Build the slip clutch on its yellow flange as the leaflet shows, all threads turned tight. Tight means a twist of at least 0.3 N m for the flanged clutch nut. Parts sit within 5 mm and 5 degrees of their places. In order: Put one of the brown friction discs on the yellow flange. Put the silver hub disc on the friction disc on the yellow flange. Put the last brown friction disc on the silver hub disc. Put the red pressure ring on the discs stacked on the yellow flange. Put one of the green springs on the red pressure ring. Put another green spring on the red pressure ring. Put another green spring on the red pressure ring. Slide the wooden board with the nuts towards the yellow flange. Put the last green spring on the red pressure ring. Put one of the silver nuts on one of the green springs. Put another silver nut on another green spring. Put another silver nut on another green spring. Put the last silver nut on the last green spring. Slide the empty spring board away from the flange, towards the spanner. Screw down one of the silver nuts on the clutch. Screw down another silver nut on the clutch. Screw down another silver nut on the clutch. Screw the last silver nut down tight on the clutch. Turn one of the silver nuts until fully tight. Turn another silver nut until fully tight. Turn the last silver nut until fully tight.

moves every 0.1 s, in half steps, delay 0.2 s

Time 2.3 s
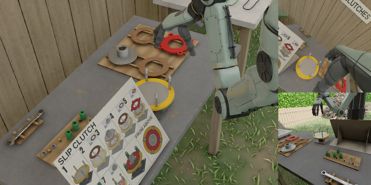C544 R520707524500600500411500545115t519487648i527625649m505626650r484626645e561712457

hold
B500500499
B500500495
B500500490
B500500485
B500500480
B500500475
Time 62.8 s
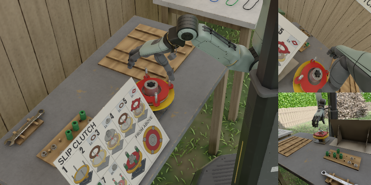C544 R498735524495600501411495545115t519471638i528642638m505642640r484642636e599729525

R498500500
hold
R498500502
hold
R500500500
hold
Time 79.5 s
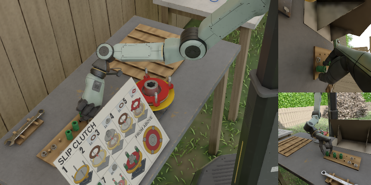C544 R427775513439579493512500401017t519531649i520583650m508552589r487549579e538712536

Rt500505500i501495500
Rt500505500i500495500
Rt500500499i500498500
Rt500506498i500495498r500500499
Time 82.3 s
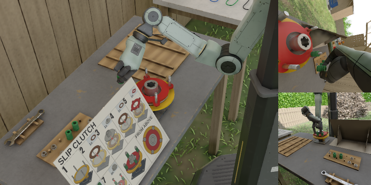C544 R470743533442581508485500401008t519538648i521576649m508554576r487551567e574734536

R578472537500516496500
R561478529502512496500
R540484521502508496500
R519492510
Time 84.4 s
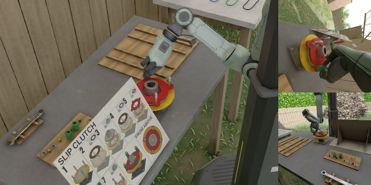C544 R493751544443580516471498404008t519538648i521576649m508554576r487551567e600739530

Rt501504499i501496499
Rt500499500i500501500
R500496500
Rt500499500i500501500
hold
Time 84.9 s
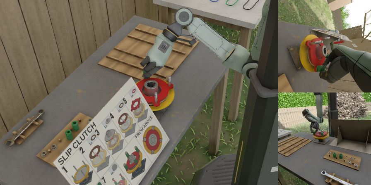C544 R493751544443580516471498404009t519537648i521577649m508554576r487551567e600739530

Rt500498500i499502500
Rt500491500i499507500m500499503r500499503
Ri499508500m500498508r500497507
R500492500i499505500m500498509r500498509
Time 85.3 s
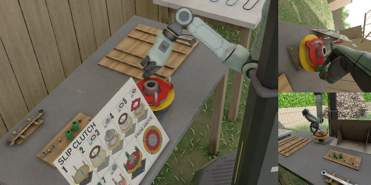C544 R493750544443580516471498404011t519536648i521578650m508554576r487551567e600739530

R498472500m500499508r500498508
R490456495m500500503r500500506
R470452478500496500500m500500503
R445460463500492500500m500500503
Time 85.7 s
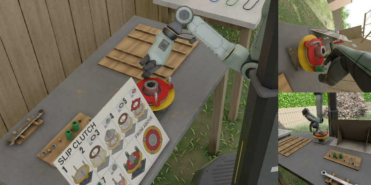C544 R493747544442580516471498404022t519528648i520585650m508552585r487549576e598739531

R421486447500490500500r500500501
R406506438500488502500m499501502
R404516434500488502500
R404520434500488502500
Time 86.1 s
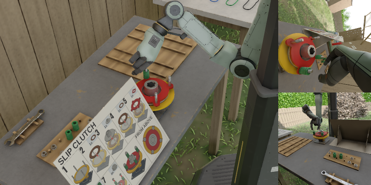C544 R481740537442580514475498403022t519527648i520585650m508551588r487549579e586737534

R404524434500488502500
R404530436500488502500
R406534438500488502500
R408538440500488504500
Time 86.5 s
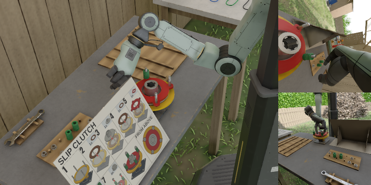C544 R460744522441580509484499401023t519527648i520586650m508552589r487548580e570732533

R415540441500490504500
R423540444500490502500
R430538452500490502500
R436540459500492504500
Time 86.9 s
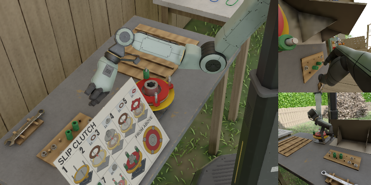C544 R439752509440580504492500400023t519527648i520586650m508552589r487548580e555725530

R455540470500494502500
R477538486500496502500
R492526497
hold
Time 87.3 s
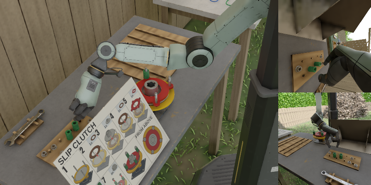C544 R425761499439579501499500400023t519527648i520586650m508552589r487548580e542716528

hold
hold
R494510499
R490518499
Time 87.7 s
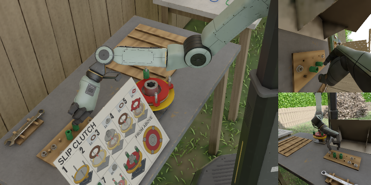C544 R424764499438579501499500400023t519527648i520586650m508552589r487548580e541715527

R490522499
R492524499
R496528498498498500500
R500530500
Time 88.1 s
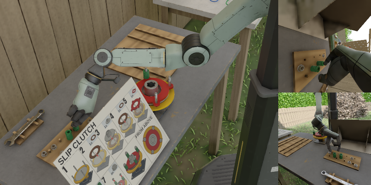C544 R422767499438579501499500400023t519527648i520586650m508552589r487548580e539714527

R500524502500500500500
R500518500
Rt500504500i500496500
R502502500
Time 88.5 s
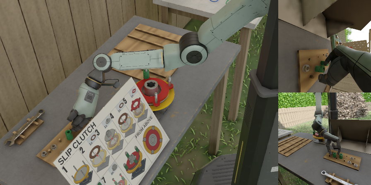C544 R421773498438579500500500400023t519527648i520586650m508552589r487548580e537712528

R502500500
Rt500503500i500496500
Ri500496500
Rt500502500
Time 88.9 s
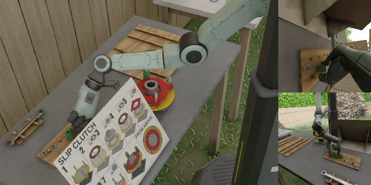C544 R421775498438579500500500400018t519531648i520583650m508552589r487548580e537712528

Rt500503500i500496500
Ri500496500
Rt500503500i500496500
Rt500503500i500496500
